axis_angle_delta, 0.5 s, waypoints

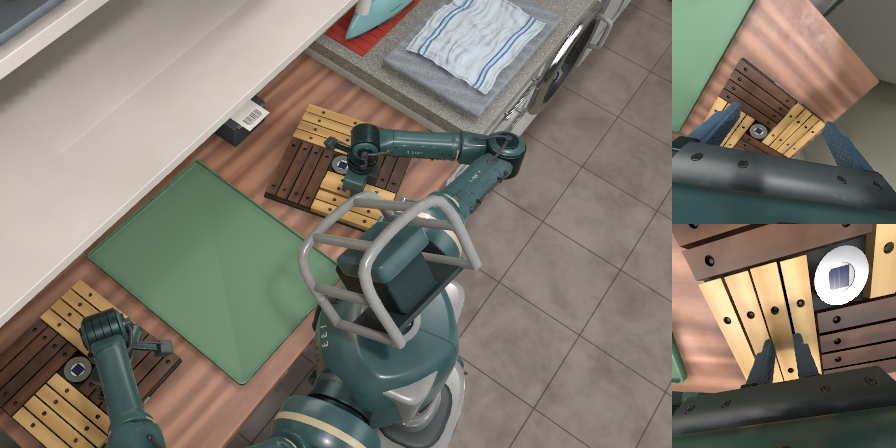R 243 -426 890, 1 0 -100, 6 -100 0, 25. L 433 234 1058, 0 1 -100, -22 97 1, 110. Base. Camera -28 534 2399, 16 -49 -86, -91 -41 6

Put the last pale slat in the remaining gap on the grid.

right position: 0.0 0.0 -0.1; rotation: 0.27 -0.08 -0.96 0.7; gripper: 4.0
base: 0.0 0.0 0.0
